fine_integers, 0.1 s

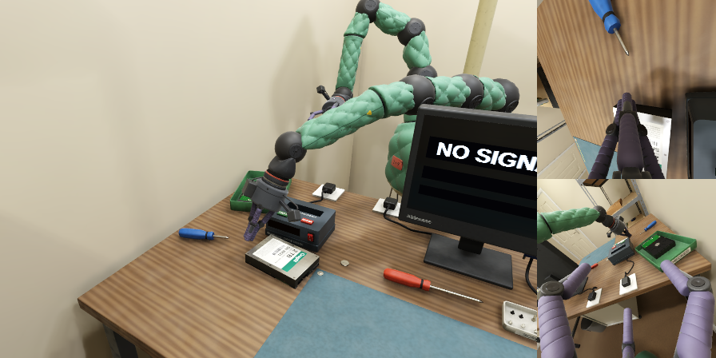R 482 -83 189, 63 75 -19, 76 -65 0, 102. L 842 337 45, 46 11 -88, -45 -83 -34, 2. Camera 952 1029 541, -20 -88 -44, -97 23 -1
48228,-8337,18919,-18905,-8740,-15522,10194,84207,33718,4505,-27258,7790,-6289,202

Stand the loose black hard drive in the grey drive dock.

48214,-8327,18937,-18884,-8747,-15539,10197,83957,34419,2605,-27088,7286,-6313,24
